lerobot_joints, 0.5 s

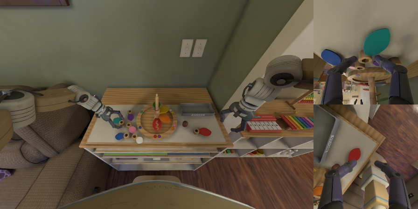R joints 108 51 -119 106 -72 6 -67, 370 -364 164, 0 0 -100, -86 -52 0, 43, tips 0 -30 146, 0 29 147. L joints 76 31 -113 57 -40 31 -54, 463 235 33, 0 -50 -86, 100 0 0, 43, tips 0 30 146, 0 -30 147. Torso joints 627. Base. Head 0 49. Camera 95 0 634, 66 0 -75, 0 -100 0
{"right_j1.pos": 107.5, "right_j2.pos": 51.0, "right_j3.pos": -119.1, "right_j4.pos": 106.4, "right_j5.pos": -71.9, "right_j6.pos": 5.7, "right_j7.pos": -67.5, "right_grip.pos": 34, "right_thumb_x.pos": 0.0, "right_thumb_y.pos": -30.3, "right_thumb_z.pos": 146.5, "right_index_x.pos": 0.0, "right_index_y.pos": 29.4, "right_index_z.pos": 146.8, "left_j1.pos": 76.4, "left_j2.pos": 31.4, "left_j3.pos": -113.5, "left_j4.pos": 57.5, "left_j5.pos": -40.3, "left_j6.pos": 31.0, "left_j7.pos": -54.1, "left_grip.pos": 34, "left_thumb_x.pos": 0.0, "left_thumb_y.pos": 30.1, "left_thumb_z.pos": 145.7, "left_index_x.pos": 0.0, "left_index_y.pos": -29.6, "left_index_z.pos": 146.5, "t1.pos": 627.4, "forward.pos": 0.0, "left.pos": 0.0, "turn_left.pos": 0.0, "pan.pos": 0.1, "tilt.pos": 48.7}

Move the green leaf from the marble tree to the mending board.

{"right_j1.pos": 107.5, "right_j2.pos": 51.0, "right_j3.pos": -119.1, "right_j4.pos": 106.5, "right_j5.pos": -71.9, "right_j6.pos": 5.7, "right_j7.pos": -67.4, "right_grip.pos": 34, "right_thumb_x.pos": 0.0, "right_thumb_y.pos": -30.5, "right_thumb_z.pos": 146.5, "right_index_x.pos": 0.0, "right_index_y.pos": 29.7, "right_index_z.pos": 146.9, "left_j1.pos": 79.0, "left_j2.pos": 36.1, "left_j3.pos": -109.0, "left_j4.pos": 68.3, "left_j5.pos": -42.9, "left_j6.pos": 23.7, "left_j7.pos": -47.3, "left_grip.pos": 34, "left_thumb_x.pos": 0.0, "left_thumb_y.pos": 30.8, "left_thumb_z.pos": 145.7, "left_index_x.pos": 0.0, "left_index_y.pos": -30.2, "left_index_z.pos": 146.5, "t1.pos": 627.4, "forward.pos": 0.0, "left.pos": -0.1, "turn_left.pos": 0.0, "pan.pos": 0.1, "tilt.pos": 48.6}
